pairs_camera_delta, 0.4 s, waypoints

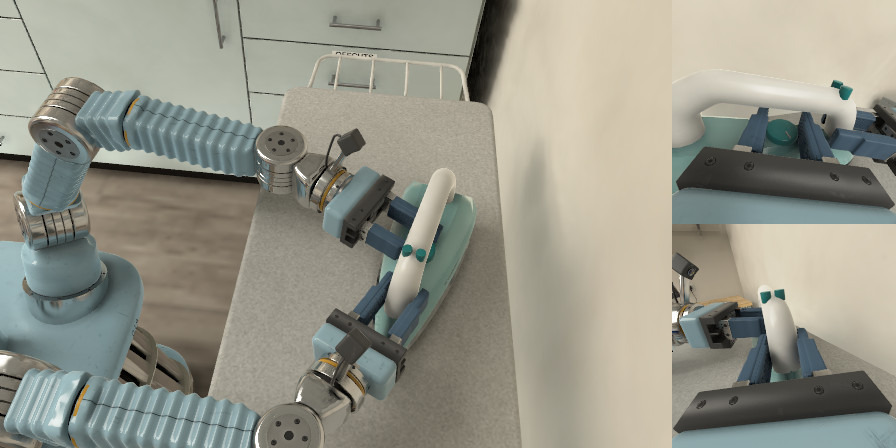R 81 84 718, 57 -63 52, 82 42 -39, 35. L 110 25 757, 83 50 -26, -56 64 -53, 40. Camera 1574, 2 -63 -78

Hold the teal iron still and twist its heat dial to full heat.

R: position x=+2 y=+1 z=+2 rotation rx=+0.0 ry=-0.5 rz=+0.2 grip=-4 | L: position x=+0 y=-1 z=+3 rotation rx=+0.1 ry=+7.3 rz=+8.9 grip=-3
